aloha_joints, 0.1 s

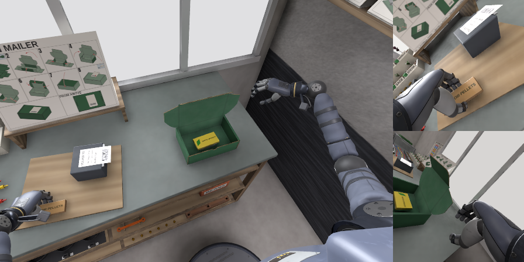R joints 32 47 -2 76 93 -65 -52, 632 -394 178, 38 32 -87, 66 56 50, 41, tips 15 19 125, 21 74 126, 4 75 126, -13 76 122, -27 77 109. L joints 43 63 -46 64 88 -47 -26, 591 520 26, 0 0 -100, -97 24 0, 38, tips 16 -20 124, 22 -73 125, 4 -73 125, -13 -73 122, -27 -69 109. Torso joints 642. Base. Camera 192 187 810, 50 -32 -81, -45 -89 7
[0.746, 1.099, -0.803, 1.125, 1.528, -0.827, -0.452, 0.40, 0.016, -0.020, 0.124, 0.022, -0.073, 0.125, 0.004, -0.073, 0.125, -0.013, -0.073, 0.122, -0.027, -0.069, 0.109, 0.564, 0.813, -0.040, 1.321, 1.626, -1.136, -0.907, 0.43, 0.015, 0.019, 0.125, 0.021, 0.074, 0.126, 0.004, 0.075, 0.126, -0.013, 0.076, 0.122, -0.027, 0.077, 0.109, 0.642, 0.000, 0.000, 0.000]

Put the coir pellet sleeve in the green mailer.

[0.748, 1.103, -0.803, 1.132, 1.526, -0.830, -0.445, 0.24, 0.016, -0.043, 0.119, 0.021, -0.060, 0.122, 0.005, -0.066, 0.123, -0.013, -0.071, 0.121, -0.027, -0.069, 0.109, 0.564, 0.814, -0.040, 1.322, 1.626, -1.136, -0.907, 0.43, 0.015, 0.019, 0.125, 0.021, 0.074, 0.126, 0.004, 0.075, 0.126, -0.013, 0.075, 0.122, -0.028, 0.077, 0.109, 0.642, 0.000, 0.000, 0.000]
